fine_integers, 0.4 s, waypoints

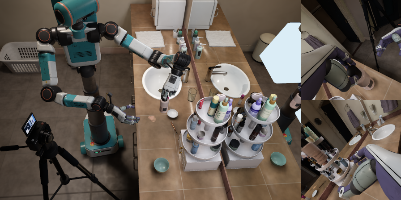R 499 260 405, -16 94 -31, 99 16 -5, 78, tips 15 1 122, 21 94 122, 4 94 123, -12 95 120, -28 94 102. L 525 427 556, 2 -12 -99, -79 60 -9, 24, tips 15 -28 121, 24 -67 123, 5 -67 123, -8 -29 65, -17 -31 56. Camera 1401 97 1602, -63 18 -76, 22 97 4
49940,26018,40502,-13200,-14909,-9019,7779,1507,112,12207,2091,9376,12185,423,9408,12297,-1240,9487,11964,-2817,9422,10223,52545,42729,55604,13727,-27840,1859,2361,1485,-2822,12117,2410,-6665,12311,517,-6701,12284,-785,-2862,6453,-1686,-3075,5642

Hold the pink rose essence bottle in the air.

49859,25967,40582,-13208,-14907,-9038,7788,1510,81,12205,2088,9389,12158,424,9474,12294,-1244,9469,11967,-2837,9465,10209,50346,37583,50610,7043,-29949,1520,888,1643,-4722,11386,2210,-5565,12011,529,-5703,11891,-805,-2852,6383,-1638,-3075,5711
